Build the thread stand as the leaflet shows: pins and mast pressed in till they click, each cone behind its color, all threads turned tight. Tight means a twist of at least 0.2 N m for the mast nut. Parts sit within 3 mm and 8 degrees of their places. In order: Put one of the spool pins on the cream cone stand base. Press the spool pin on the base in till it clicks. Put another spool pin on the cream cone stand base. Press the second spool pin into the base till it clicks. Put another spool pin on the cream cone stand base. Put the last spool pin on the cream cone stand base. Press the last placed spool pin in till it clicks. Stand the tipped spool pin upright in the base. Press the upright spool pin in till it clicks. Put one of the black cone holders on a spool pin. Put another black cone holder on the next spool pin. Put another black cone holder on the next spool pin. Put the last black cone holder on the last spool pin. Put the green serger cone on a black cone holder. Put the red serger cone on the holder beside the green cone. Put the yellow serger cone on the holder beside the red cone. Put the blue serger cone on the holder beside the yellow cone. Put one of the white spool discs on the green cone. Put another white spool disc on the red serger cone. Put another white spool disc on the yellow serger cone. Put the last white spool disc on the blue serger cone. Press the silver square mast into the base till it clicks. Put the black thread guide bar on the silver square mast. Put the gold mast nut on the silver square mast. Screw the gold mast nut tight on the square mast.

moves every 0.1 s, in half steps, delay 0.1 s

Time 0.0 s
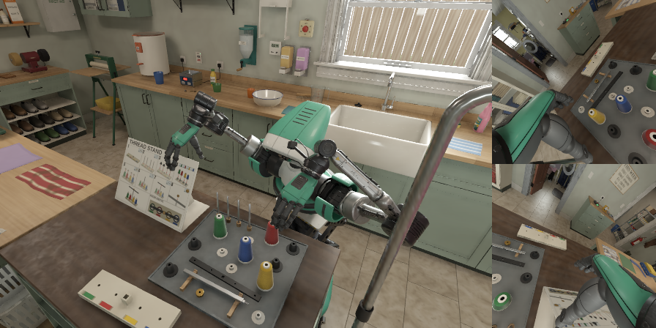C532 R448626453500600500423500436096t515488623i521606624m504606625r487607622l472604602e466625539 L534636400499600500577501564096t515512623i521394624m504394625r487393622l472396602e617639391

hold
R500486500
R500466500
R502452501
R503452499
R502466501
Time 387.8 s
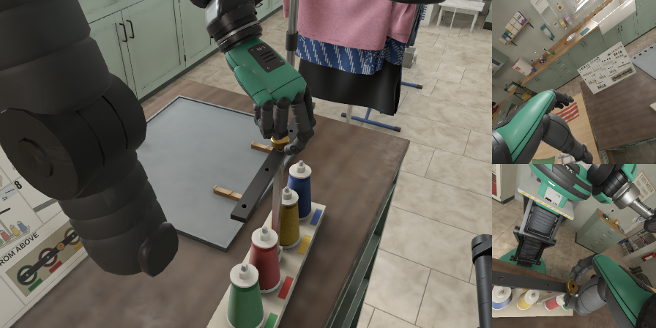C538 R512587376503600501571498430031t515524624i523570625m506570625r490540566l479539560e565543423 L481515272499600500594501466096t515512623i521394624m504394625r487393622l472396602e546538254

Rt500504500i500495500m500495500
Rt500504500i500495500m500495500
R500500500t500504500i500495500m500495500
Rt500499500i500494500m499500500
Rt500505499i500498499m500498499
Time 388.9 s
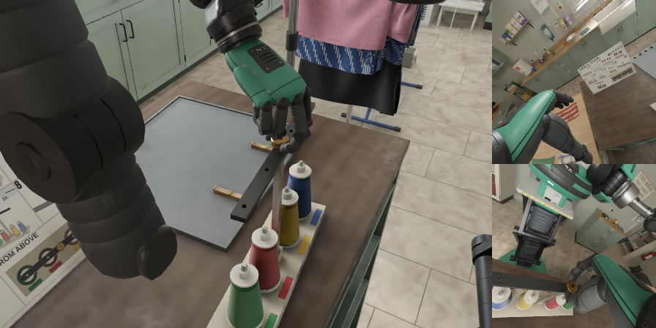C538 R512587376503600501569499427019t515529624i524563625m507563625r490540563l479539557e565544424 L481515271499600500594501466096t515512623i521394624m504394625r487393622l472396602e546538254

R502498501500574500500t501510498r500500497l500500498e532510586
R502498501498582499500t501512497m499494498l500500498
R502498501498588499500t502513497i499494499r500501497l500500498
R503498500498592499500t502514496i499493498m499492497l500501498e549492581
R503498500498596499500
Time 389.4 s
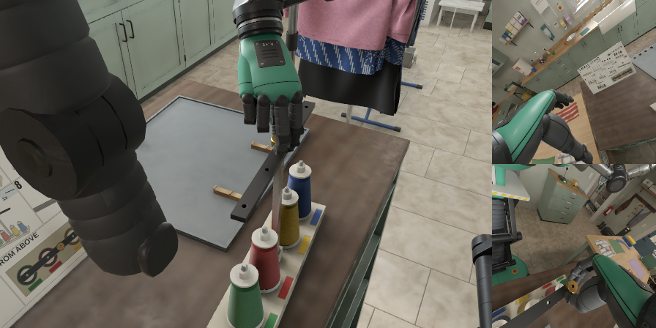C538 R512587376503600500511500401018t515529624i524562625m506563625r490540559l479540553e574546445 L481515272499600500594501466096t515512623i521394624m504394625r487393622l472396602e546538254

R503498500498598499500r500501499l500501499
R503498500497596500500l500501499e535452541
R501498498499594502500
R499498502500592500500r499501499e514458512
R498498503500592500500e498482496
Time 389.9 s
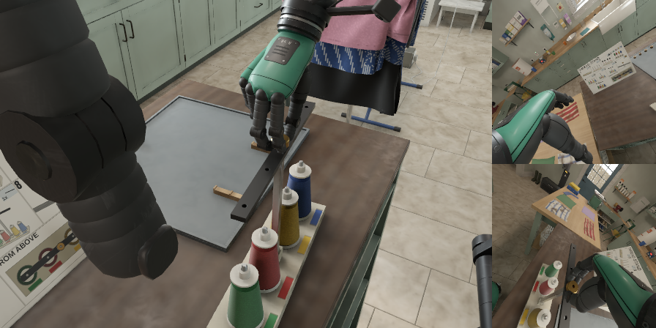C538 R512587376502600497439499421017t515530624i524561625m506563625r490541557l478541551e583537458 L481515271499600500594501466096t515512623i521394624m504394625r487393622l472396602e546537254

R497500505501596498500
R498498506501598498500
R501498506500598500500
R503498502500594500500
R503498502501588498500
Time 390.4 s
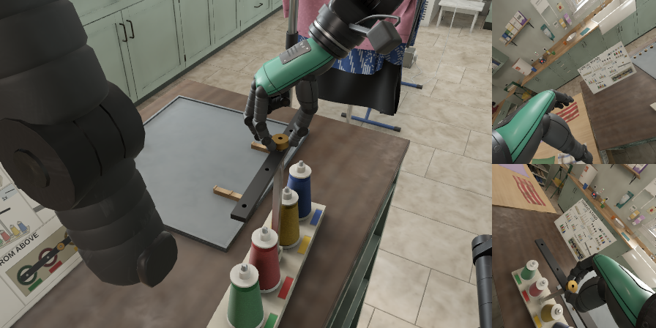C538 R512587376500600496400500493017t516530624i524562625m506563626r490542556l478542551e579533452 L481515271499600500594501466096t515512623i521394624m504394625r487393622l472396602e546538254

R506498502501582498500e461490434
R506498502501576498500e467480433
R504498501501564498500
R503498502501538498500
R505498503501514498500
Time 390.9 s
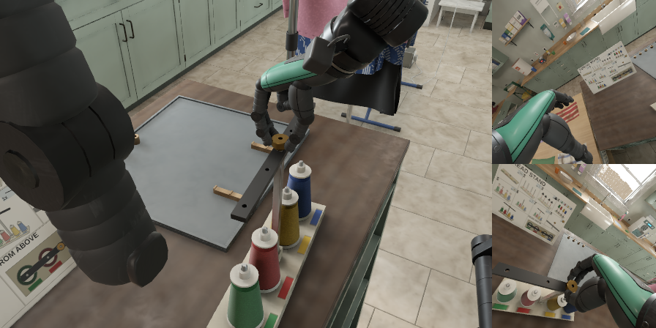C538 R511587376497600498424499565017t517531624i524562625m506563625r490542556l478542551e570530437 L480515271499600500594501466096t515512623i521394624m504394625r487393622l472396602e546537254

Rt498512497r500501500
hold
Rt498509498i499495499m500494498
Rt500503499i500499499m500499499r500499500
Rt500500499i500501500m500501500
Rt500499500i500501500m500502500
Rt499498500i500502500m500502500
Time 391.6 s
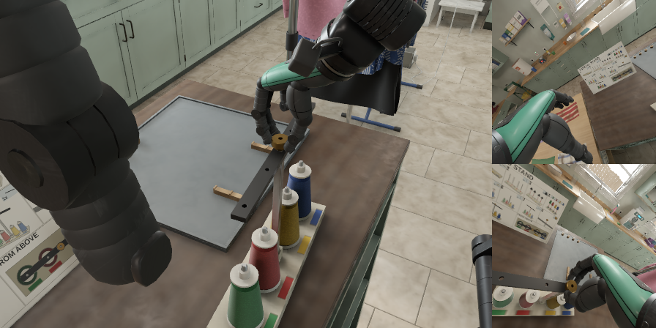C538 R512587376497600499429498570019t518529624i524563625m506564625r490542556l478542551e570530435 L480515271499600500594501466096t515512623i521394624m504394625r487393622l472396602e546538254

R501498498500496500500t500498500i500502500m500503500
R501498498500486500500t499495500i499505500m500505500r500500502l500499501
R503494500500452500500t499496500i499505500r500500504l500499503e520490538
R502492501500416500500t498498500r500499503l500499503
R502492504499396502500i500501500r500499506l501499506e550504586
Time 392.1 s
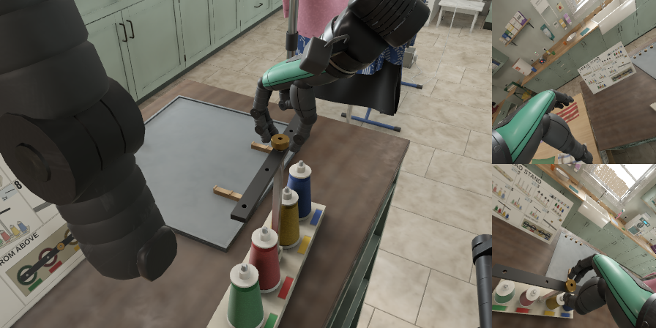C538 R512586376497600499419499559030t517524624i524569626m506569626r490541558l478541552e571529439 L480515271499600500594501466096t515512623i521394624m504394625r487393622l472396602e546538254

R499494504497390500500t499500500e551512580
R495496504497392500500r500500504l501499504
R489496502499394502500r500500502l500500502
R490496500498398503500r500500502l500500501
R492498497498400503500l500500501
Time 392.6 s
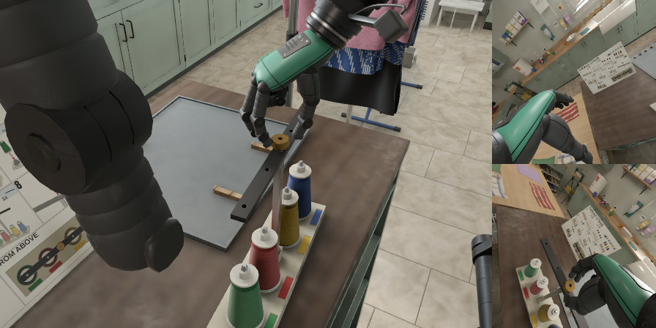C538 R511585377501600498404500471031t515524624i524570626m506570626r490540565l479539559e582533456 L481515272499600500594501466096t515512623i521394624m504394625r487393622l472396602e546538254

R499500494499402502500
R506500495499402502500e481540482
R508502496497398500500e471540468
R504502498497394500500e457538446
R504502498500390500500
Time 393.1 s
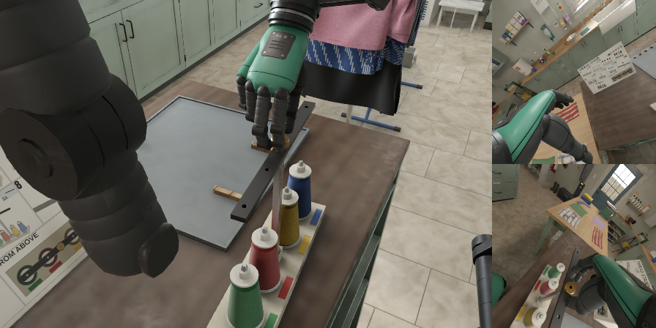C538 R512585376502600499462500407031t515524624i524570626m506570626r490540566l479539560e580542454 L481515272499600500594501466096t515512623i521394624m504394625r487393622l472396602e546537254

R505496496500390500500
R503502500500388500500e445496393
R495510504500388500500
R492510504502412501500e462474390
R497506500503454500500
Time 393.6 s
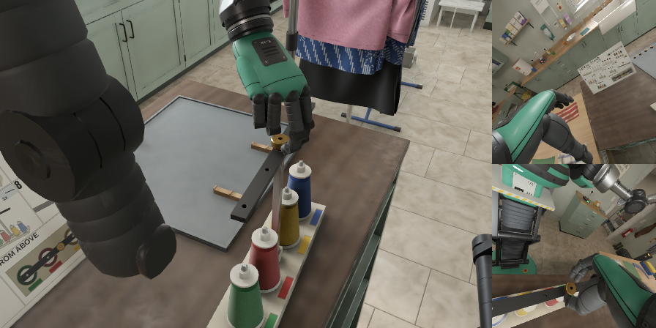C538 R512586376503600500556498417031t515524624i524570626m506570626r490540566l479539560e567545431 L481515272499600500594501466096t515512623i521394624m504394625r487393622l472396602e546537254

R500500503
hold
hold
hold
hold
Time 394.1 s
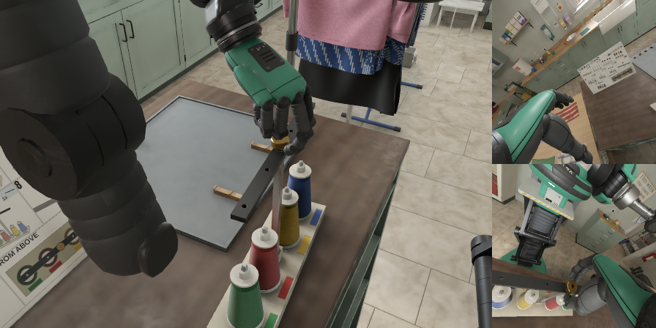C538 R512587376503600501571499430031t515524624i524570626m506570626r490540566l479539560e565543423 L481515272499600500594501466096t515512623i521394624m504394625r487393622l472396602e545538254

R498502499
R498502499
hold
hold
hold
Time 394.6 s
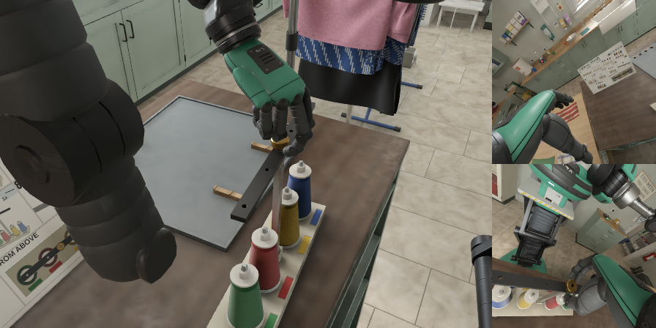C538 R512587376503600502571499430031t515524624i524570626m506570626r490540566l479539560e565543423 L481515271499600500594501466096t515512623i521394624m504394625r487393622l472396602e545538254

Rt500502500i500497500m500497500
Rt500505500i500494500m500494500
hold
Rt500504500i500494500m500494500
Rt500504500i500494500m500494500
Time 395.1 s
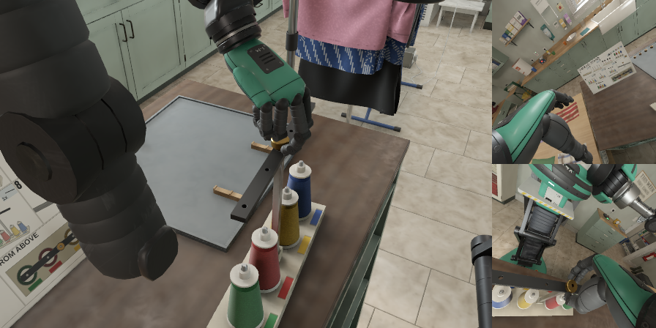C538 R512587376503600502571499430022t515528624i524565626m506565626r490540566l479539560e565543423 L481515271499600500594501466096t515512623i521394624m504394625r487393622l472396602e545538254

Rt499500500i500498500m500499500
Rt500505499i499497499m500497498r500500499l500500499
Rt501511497i499495498m500495497r500500497l500500497
R499500502500504500500t501515496i499493498m500493497l501500497
R502500501500526500500t501512497i499495498m500494498r500500497
R503500500500552500500t500508498m500495498r500500497l501501498
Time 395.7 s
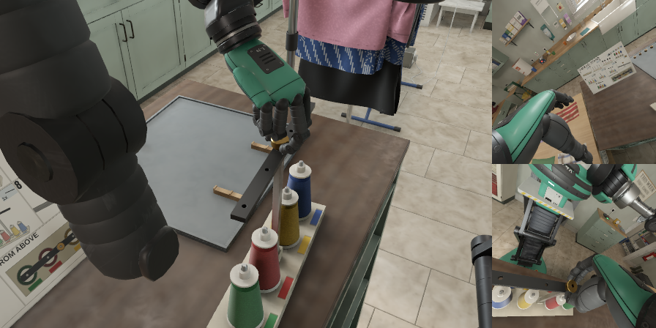C538 R512587376503600502571499429018t516530624i524562626m506563626r490540563l479539557e565543423 L481515271499600500594501466096t515512623i521394624m504394625r487393622l472396602e545538254

R503500502498570499500l501501498
R503500502498578499500t501510497r500500497l500500498e539508591
R502498501498586499500l500500498
R501498498500590500500t502511497m500494498r500501497l500500498
R503500500497594500500t502512497i499495499m500492497l500501498e551484580
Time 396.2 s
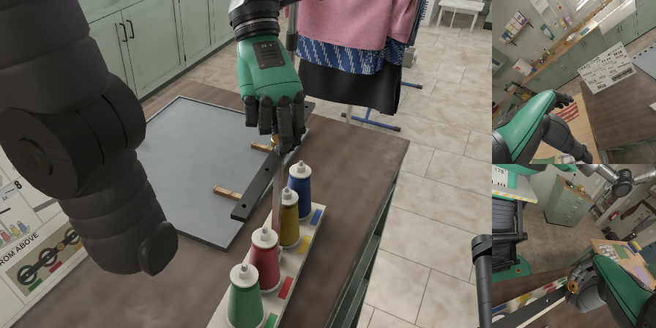C538 R512588376504600500518500402018t515530624i523562625m506564626r490540560l479540554e572545443 L481515272499600500594501466096t515512623i521394624m504394625r487393622l472396602e546537254

R503498500497596500500r500501498l500501498
R503500500498596499500t502513496r500501498
R501498498498594499500i499495498l500501499
R501500498500592500500m499492497r499501499l500501499
R499500502501592498500e506464502
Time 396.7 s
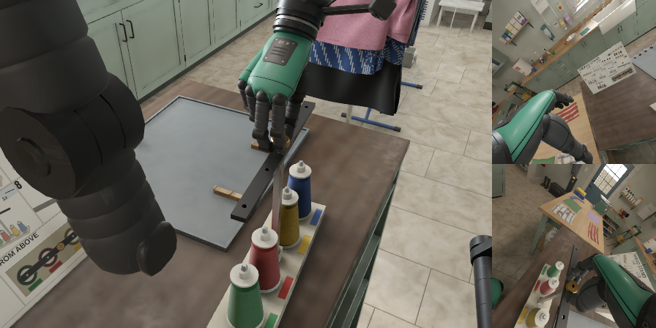C538 R512588376502600497439499421017t515530624i523562625m507563625r490542557l478541552e583537457 L480515272499600500594501466096t515512623i521394624m504394625r487393622l472396602e545538255

R498500503501594498500
R498500503501598498500
R500500503502598501500
R500498503503596500500
R503498502503592500500
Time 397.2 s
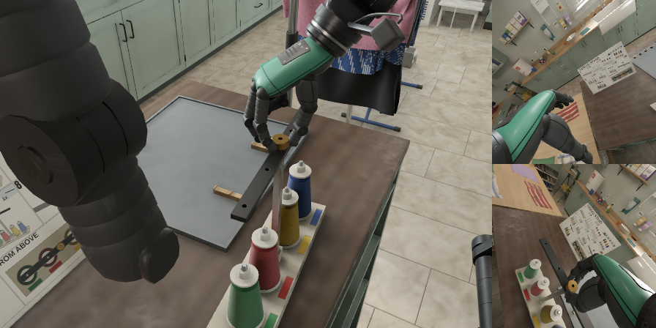C538 R512587376499600496400499493017t516531624i523562625m506563625r490542556l478542551e581530453 L481515271499600500594501466096t515512623i521394624m504394625r487393622l472396602e546538254

R504498501503586500500
R504498501501580498500e464490433
R504498501501574498500
R504498501501552498500e478490448
R504498501501524498500
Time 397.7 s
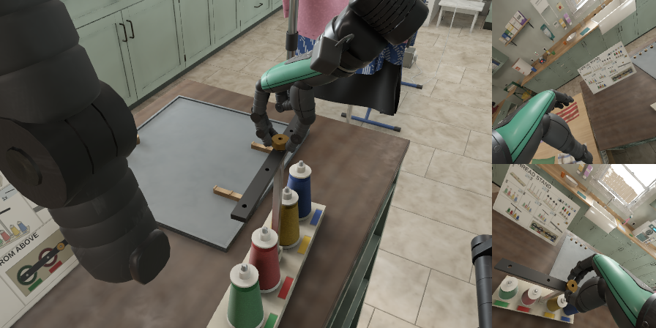C538 R512587376497600497418499557017t517531624i523563625m506563625r490542556l478542551e571528438 L480515271499600500594501466096t515512623i521394624m504394625r487393622l472396602e546538254

R503498502501506498500t499511497i499493498r500501499
R503498502
Ri499494498
Rt500505499i500497500m500497499
Rt500501500i500501500m500501500r500499500
Rt500499500i500501500
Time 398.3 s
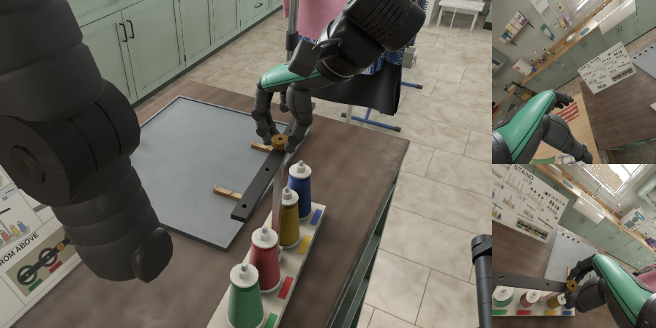C538 R512587376497600498429499570019t517530624i524563626m506564626r490543556l478542551e570527434 L480515271499600500594501466096t515512623i521394624m504394625r487393622l472396602e546538254

Rt500499500i499502500m500502500
R502500501500498500500t500498500i499502500m500502500
R500500500500496500500t500497500i500503500m500503500
R502496501500470500500t500496500i500504500m500503500
R504492501500432500500t500498500m500503500r500500501l500500501e530490558
R503490502500404500500t499498500r500499502l500499501e544494580
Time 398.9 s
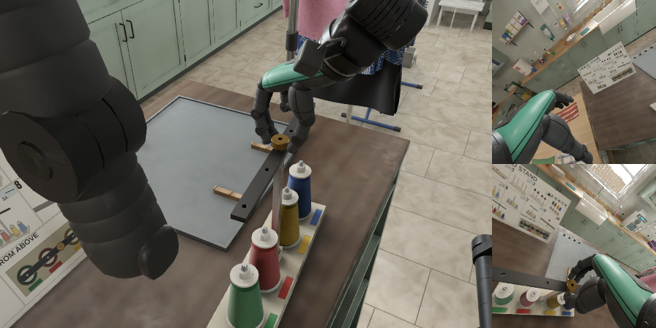C538 R512587376497600498423499564026t517526624i523568626m506568626r490542556l478542551e571527436 L481515271499600500594501466096t515512623i521394624m504394625r487393622l472396602e546538254

R499492504499394502500r500499506l501498505e551506584
R494494505499392502500r500499505l500499503e548520575
R490496503499392502500t499499500l501499505e541528560
R490496500499396502500r500500502l501499504e531528543
R491498499498402503500r500500502e518534527
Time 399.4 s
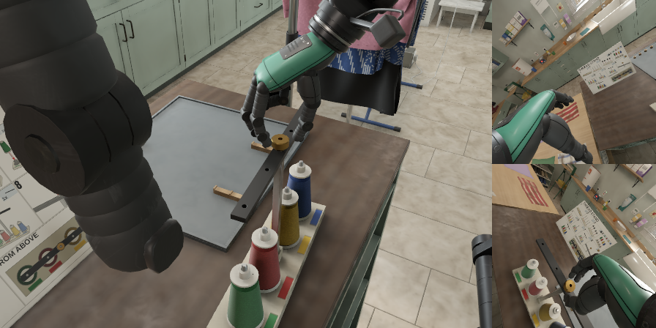C538 R512586376501600498402500479030t516524624i523570626m506570626r490541561l478540555e582529454 L481515272499600500594501466096t515512623i521394624m504394625r487393622l472396602e546538254

R495498497498406503500r500500502l500500502e501538508
R501500496499406502500r500500502
R507500493497406500500r500500502l500500501
R508502496498400499500r500500502
R503502500500394500500
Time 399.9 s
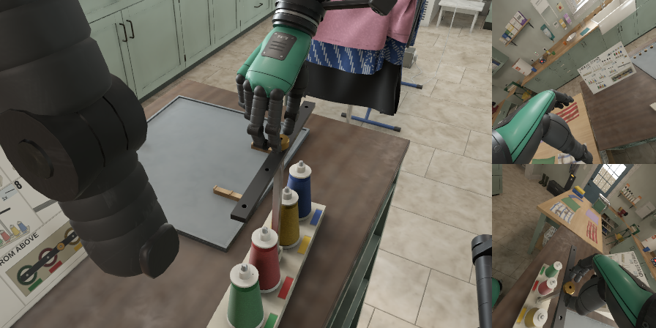C538 R512586375502600499451500413031t515524624i523570626m506570626r490541565l478539559e581539456 L481515272499600500594501466096t515512623i521394624m504394625r487393622l472396602e546538254

R503500500499390502500e448520424
R505498496500388500500
R501502498500388500500
R495510504500392500500e450484372
R494510505502426501500
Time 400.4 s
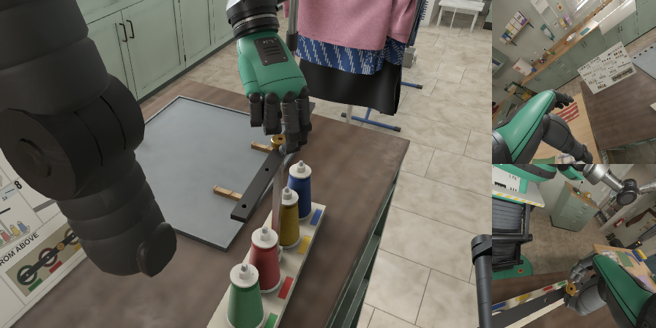C538 R512586375503600500544499410031t515524624i523570626m506570626r490541566l479539559e569545436 L481515272499600500594501466096t515512623i521394624m504394625r487393622l472396602e546538254

R496502502503466500500
hold
hold
hold
hold
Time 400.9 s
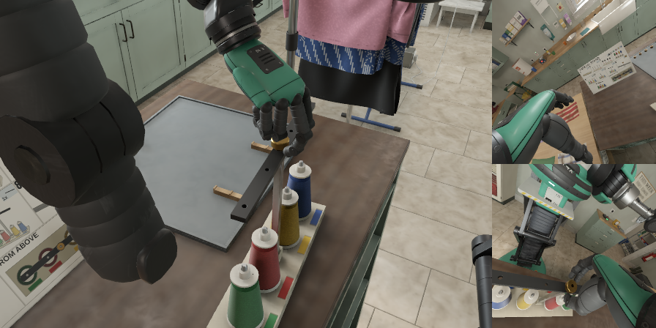C538 R512587376503600501571498430031t515524624i523570626m506570626r490541566l479539559e565542423 L481515271499600500594501466096t515512623i521394624m504394625r487393622l472396602e546538254

Rt500504500i500494499m500494499
hold
Rt500504500i500495500m500494500
Rt500504500i500496500m500495500
Ri500496500m501500500
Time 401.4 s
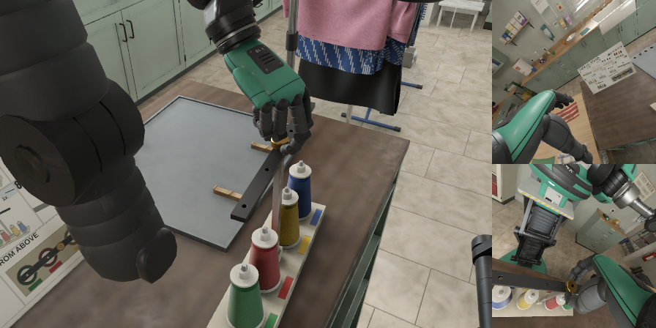C538 R512587376503600501571498430022t515528624i523564625m506565625r490541566l479539559e565542423 L481515271499600500594501466096t515512623i521394624m504394625r487393622l472396602e546538254

Rt500499500i500499500m500499500
Rt500505498i500498499m500496498r500500499
Rt501510497i499496498m499493497r500500497l500500497
R502500501500510500500m500494498l501500497
R502500501500534500500r500500497
R502500501500558500500r500500497l501501498
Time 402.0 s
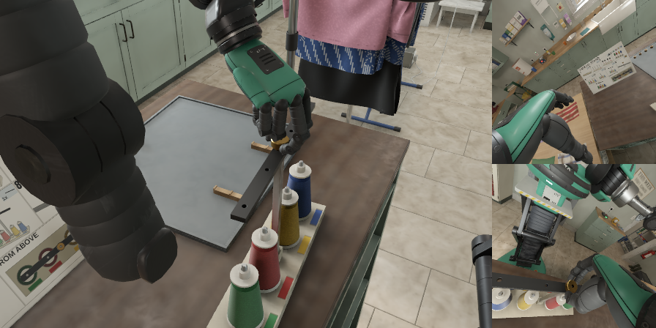C538 R512587376503600501570499428018t515529624i523562625m506563625r490541563l479539557e565542424 L481515271499600500594501466096t515512623i521394624m504394625r487393622l472396602e546538254

R502500501500574500500t501509498l501500498e533508589
R503500502498582499500t501511497i500496499m499494497r500500497l500500498
R503500500498586499500t501512497i500495499m499493497l500500498e546494588
R503500500497590500500t502513497m499492497r500501497l500500498
R503498500499596502500i499495499l500501498
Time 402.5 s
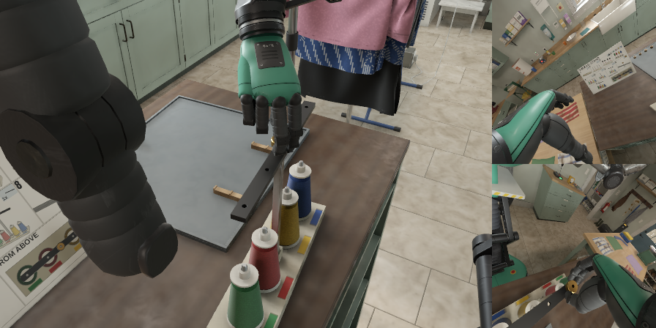C538 R512588376504600500506500400018t515530624i524562625m506563625r490540559l479540554e573544444 L481515272499600500594501466096t515512623i521394624m504394625r487393622l472396602e546537254

R503500500498598499500r500501498l500501498e547462562
R504500498498594499500r500501498
R503500500498590499500
R500500500500588500500r499501499l500501499
R499500502500588500500e503460495
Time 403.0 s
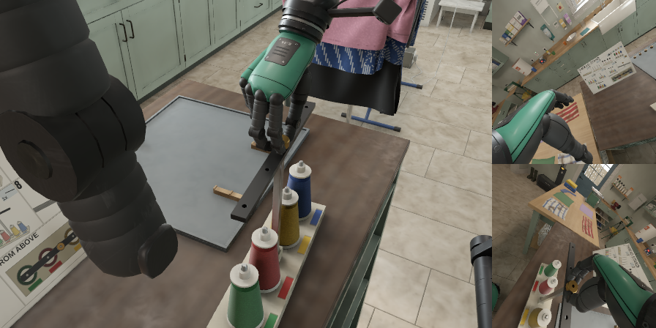C538 R512588376502600497430499428017t515530624i524562625m506563625r490542556l478541552e583534457 L481515272499600500594501466096t515512623i521394624m504394625r487393622l472396602e545538254

R499500502500592500500e490482486
R498500503500596500500
R499500502501598498500
R502500501501596498500e461478441
R504500501503590500500
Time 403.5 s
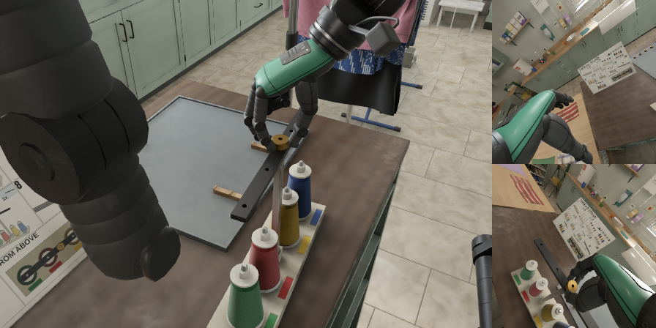C538 R512587376499600496400500503017t516530624i524562625m506563625r490542556l478542551e580527452 L481515271499600500594501466096t515512623i521394624m504394625r487393622l472396602e546538254

R504500501503584500500
R504498501501578498500e466494434
R504498501501572498500t499511497i499494498r500501500
R503498500501550498500
hold
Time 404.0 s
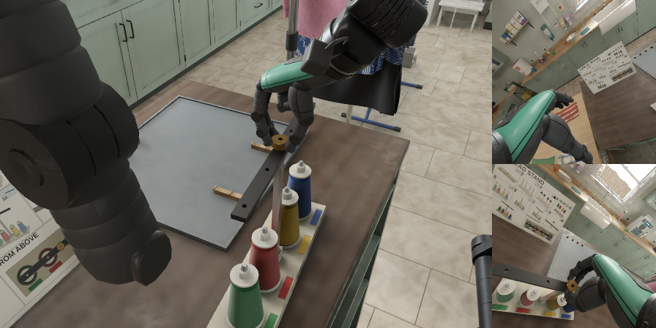C538 R512587376497600499425499567017t517531624i524562625m506563625r490543556l478542551e571524436 L480515271499600500594501466096t515512623i521394624m504394625r487393622l472396602e546538254

R503498502500504500500
hold
Rt499510497i499495499m500493498
Rt500505499i499498500m500497499
Rt500499500i500501500m500501500
R503500502498498499500
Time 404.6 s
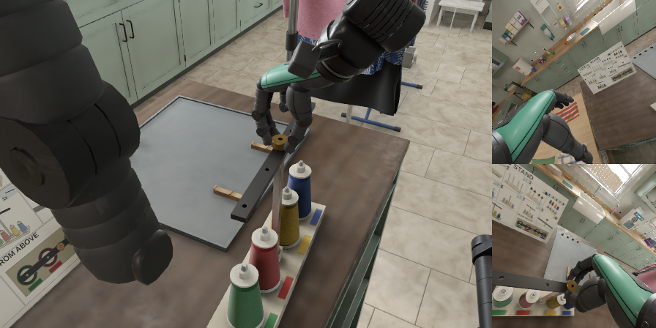C538 R511587376497600499429498570018t516530624i524563626m506564626r490543556l478542551e570525434 L480515271499600500594501466096t515512623i521394624m504394625r487393622l472396602e546538254

Rt500498500i500501500m500502500
Rt499498500i500502500m500502500
R501498498500496500500t499496500i500504500m500504500
R501496498500466500500t499496500i500505500m500504500r500498503l500498504
R503492500500428500500r500497504l500499503e530490558
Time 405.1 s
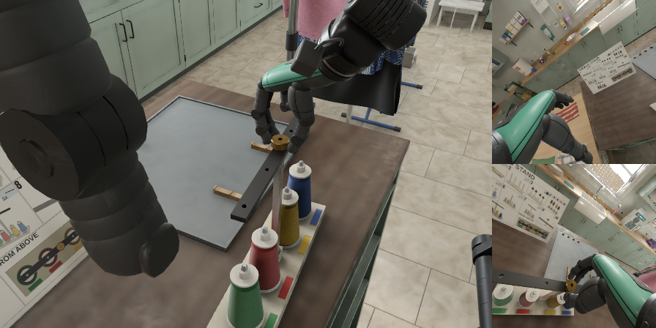C538 R512587376497600499426499568026t516526624i524567625m506568626r490543556l478542551e571525434 L481515272499600500594501466096t515512623i521394624m504394625r487393622l472396602e546538254

R502490504499402502500r500498507l501498506e546496584
R501492506499392502500l501500503e551506584
R497496505499390502500r500500504l500500503e546522574
R490496503499392502500l500500502e539520556
R487496501498398503500r500500502e528518540
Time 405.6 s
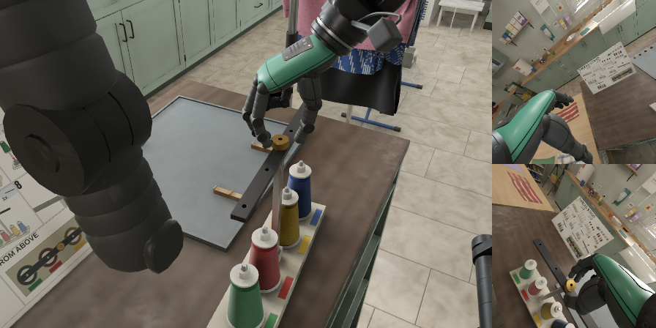C538 R512586376500600498401500487031t516524624i524570626m506570626r490540564l478540557e580526452 L481515272499600500594501466096t515512623i521394624m504394625r487393622l472396602e546538254

R491496499498406503500
R495498497498410503500l501500501
R503500495497408500500r500500501
R508500496497404500500
R507502497499400502500
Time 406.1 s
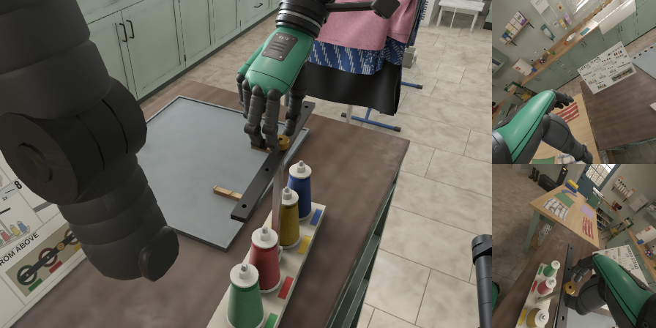C538 R512586375502600498444500417031t516524624i524570626m506570626r490540566l479540559e583534457 L481515271499600500594501466096t515512623i521394624m504394625r487393622l472396602e546538254

R503502500499394502500
R502500497500390500500
R505498496500390500500
R501502498500390500500e446496389
R494510505502392501500
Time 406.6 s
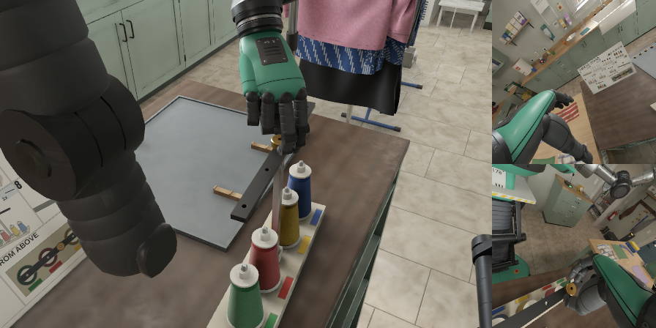C538 R513586375503600500535499406031t516524624i524570626m506570626r490540566l479540559e572545442 L481515272499600500594501466096t515512623i521394624m504394625r487393622l472396602e546538254

R494510505502424501500e467482401
R498504503503466500500
R500498503503492500500
hold
Rt499502500i500497500m500497500
